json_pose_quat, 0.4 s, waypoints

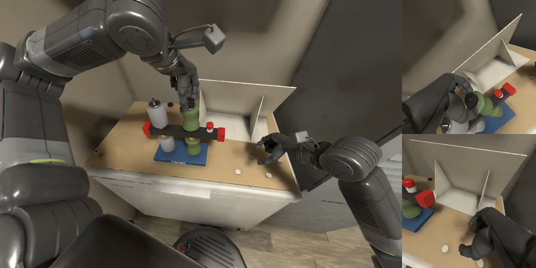R 420 -41 959, -13 49 -87, 97 26 0, 32, tips 16 15 124, 15 79 125, 6 43 74, -10 40 66, -22 39 59. L 387 203 1139, 0 0 -100, -99 -13 0, 38, tips 15 -21 125, 24 -73 126, 6 -73 126, -10 -41 65, -21 -39 59. Base. Head 23 44. Camera 97 33 1357, 62 29 -73, 40 -92 -2
{"right": {"position": [0.420, -0.041, 0.959], "rotation": [0.205, -0.588, -0.766, -0.160], "gripper": 0.032, "thumb": [0.016, 0.015, 0.124], "index": [0.015, 0.079, 0.125], "middle": [0.006, 0.043, 0.074], "ring": [-0.010, 0.040, 0.066], "little": [-0.022, 0.039, 0.059]}, "left": {"position": [0.387, 0.203, 1.139], "rotation": [0.001, 0.750, -0.661, 0.001], "gripper": 0.038, "thumb": [0.015, -0.021, 0.125], "index": [0.024, -0.073, 0.126], "middle": [0.006, -0.073, 0.126], "ring": [-0.010, -0.041, 0.065], "little": [-0.021, -0.039, 0.059]}, "base": [0.000, 0.000, 0.000], "head": [0.409, 0.769]}

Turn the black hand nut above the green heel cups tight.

{"right": {"position": [0.420, -0.040, 0.959], "thumb": [0.016, 0.015, 0.125], "little": [-0.022, 0.039, 0.060]}, "left": {"position": [0.387, 0.204, 1.139], "rotation": [0.001, 0.747, -0.665, 0.000], "gripper": 0.027, "thumb": [0.015, -0.027, 0.125], "index": [0.024, -0.067, 0.126], "middle": [0.006, -0.067, 0.126], "ring": [-0.010, -0.040, 0.066]}}
